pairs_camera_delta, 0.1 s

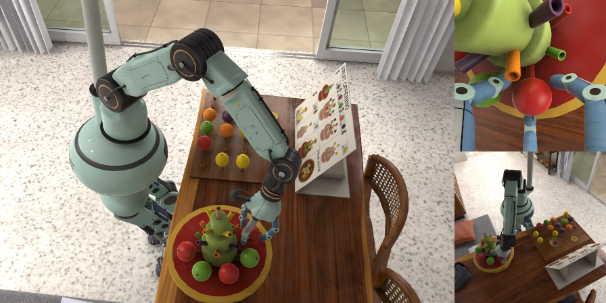R 65 232 1171, -32 78 53, 49 -34 80, 58, tips 0 -37 146, 31 19 146, -32 19 147. Base. Camera 1997, 1 -64 -77

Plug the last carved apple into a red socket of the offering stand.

position x=+1 y=-1 z=+0 grip=+6 thumb thumb_x=+0 thumb_y=-3 thumb_z=+0 index index_x=+3 index_y=+2 index_z=+0 middle middle_x=-3 middle_y=+2 middle_z=+0 | base forward=+0 left=+0 turn_left=+0.0
